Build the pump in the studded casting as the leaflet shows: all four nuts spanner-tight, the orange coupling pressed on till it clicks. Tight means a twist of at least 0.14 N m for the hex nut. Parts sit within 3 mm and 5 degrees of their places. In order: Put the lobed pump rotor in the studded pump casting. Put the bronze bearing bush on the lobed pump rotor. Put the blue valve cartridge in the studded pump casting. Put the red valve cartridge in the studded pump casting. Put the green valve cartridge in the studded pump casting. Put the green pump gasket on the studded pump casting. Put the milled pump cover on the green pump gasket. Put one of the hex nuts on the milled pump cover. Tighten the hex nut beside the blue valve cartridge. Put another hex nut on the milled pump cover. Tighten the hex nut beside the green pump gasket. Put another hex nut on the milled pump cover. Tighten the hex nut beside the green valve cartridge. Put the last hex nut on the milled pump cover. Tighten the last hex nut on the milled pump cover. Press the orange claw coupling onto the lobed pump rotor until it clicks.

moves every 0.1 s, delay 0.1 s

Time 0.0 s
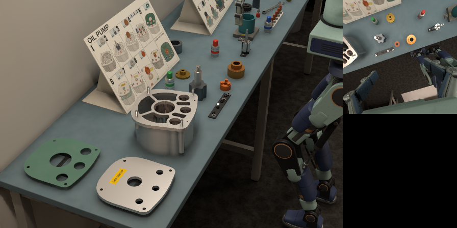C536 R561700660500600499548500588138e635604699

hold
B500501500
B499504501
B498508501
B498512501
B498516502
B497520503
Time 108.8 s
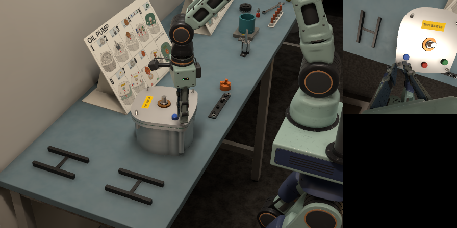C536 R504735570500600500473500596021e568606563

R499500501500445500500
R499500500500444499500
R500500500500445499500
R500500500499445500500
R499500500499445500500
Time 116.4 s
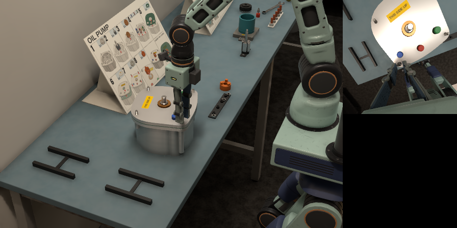C536 R504735569500600500544500590021e568606559

R500500501500444500500
R500500501500444500500
R500500501500445499500
R499501500500444499500
R499500500499445500500
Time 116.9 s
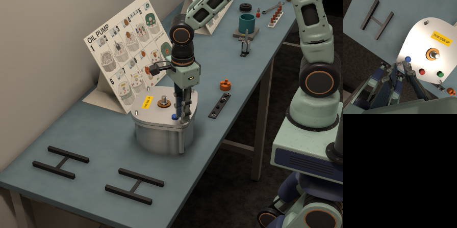C536 R504735570500600501445500583021e568606562

R499500501499445500500
R500500501500445500500
R499500500500444500500
R500500499500444500500
R500500499500445499500e500501503
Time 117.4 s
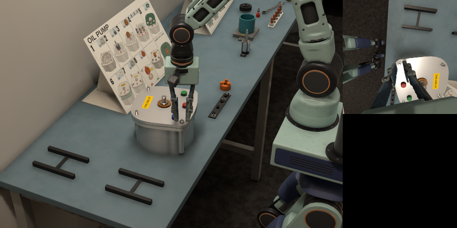C536 R503735570500600500400500494021e568607565

R500500499500444499500
R499500499499444500500
R500500500499445500500
R500501500500448500500
R500505500500466500500
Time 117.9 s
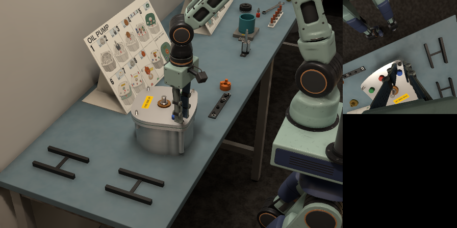C536 R503735570500600500455500411021e569607568

R500508500500485500500
R500507500500495500500
R500503499500498500486
R500501500500501500500
R500500500500504500500
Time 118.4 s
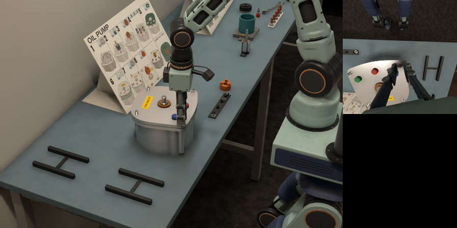C536 R503738569500600500487500401021e567608571

hold
hold
hold
hold
R500500501500522500500
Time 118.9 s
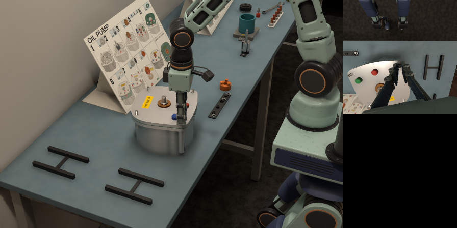C536 R503738569500600500483500401012e567608570

R500500501500544500500
R500500501501553500500
R500500501501553500500
R500500502501553500500
R501500502501552500500
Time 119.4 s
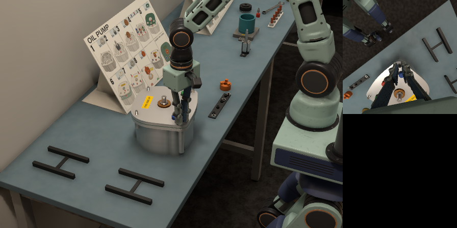C536 R503738569500600500422500438012e566608568

R501500502501553501500
R501500502501553500500
R501500502501553500500
R501500502501554500500
R501500502501553500500
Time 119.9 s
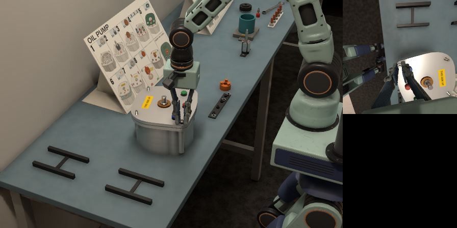C536 R503738569500600500405500532012e566607564

R501500501501553500500
R502500501501553500500
R502500501501553500500
R502500501501554500500
R502500501501554500500
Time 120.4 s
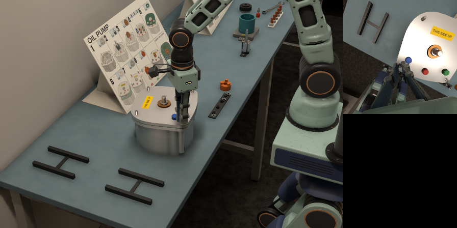C536 R504738569500600500474500597012e566607560

R502500501500553500500
R502499501500553500500
R502499500501553500500
R501499500501553500500
R501499500500554500500
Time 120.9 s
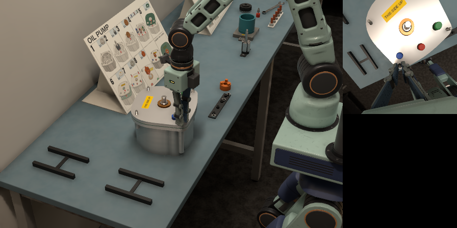C536 R503738569500600500567500574012e565607557

R501499500500553500500
R501499500500553500500e498500489
R501499500501553500500
R501499500501553500500
R501499500501554500500
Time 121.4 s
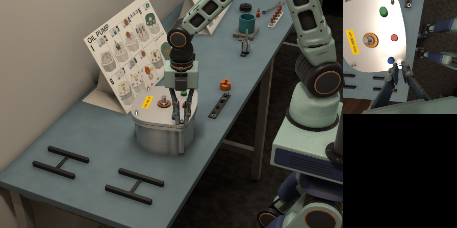C536 R503738569500600500599500484012e564607552

R500499500501554500500
R500499500501552500500
R500499501501553501500
R500499501501554501500
R500499501501553501500
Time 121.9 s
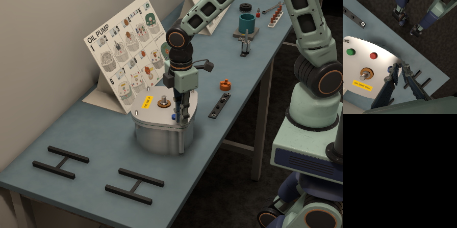C536 R503738569500600500538500408012e563608548

R500499501501551500500
R501500501501542500500e495506475
R501500501501533500500e490513456
R501500501501529500500e486521443
R501500501502525500500e485527442
